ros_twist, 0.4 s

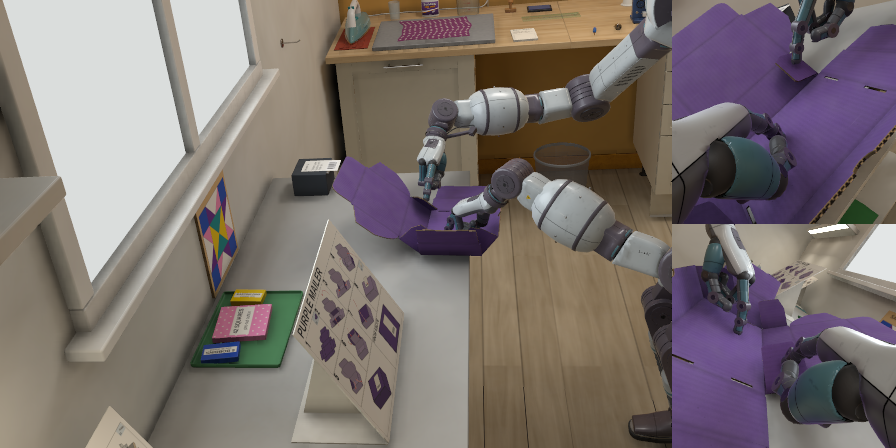R 709 -183 850, 12 33 -94, 31 88 35, 0, tips 44 96 118, 41 136 149, 7 50 80. L 589 68 831, 2 -3 -100, -92 40 -3, 0, tips 45 -96 117, 40 -137 149, 7 -50 80. Base. Camera 580 1923 1941, 17 -86 -48, -98 -13 -11

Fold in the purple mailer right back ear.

right_twist: {linear: {x: 0.025, y: 0.042, z: -0.031}, angular: {x: 0.00, y: 0.00, z: 0.00}}
right_gripper: {position: 0.000}
right_thumb: {thumb_x: 0.000, thumb_y: 0.000, thumb_z: 0.000}
right_index: {index_x: 0.000, index_y: 0.003, index_z: -0.001}
right_middle: {middle_x: 0.000, middle_y: 0.000, middle_z: 0.000}
left_twist: {linear: {x: 0.000, y: 0.000, z: 0.000}, angular: {x: 0.00, y: 0.00, z: 0.00}}
left_gripper: {position: 0.000}
left_thumb: {thumb_x: 0.000, thumb_y: 0.000, thumb_z: 0.000}
left_index: {index_x: 0.000, index_y: 0.000, index_z: 0.000}
left_middle: {middle_x: 0.000, middle_y: 0.000, middle_z: 0.000}
cmd_vel: {linear: {x: 0.000, y: 0.000}, angular: {z: 0.000}}
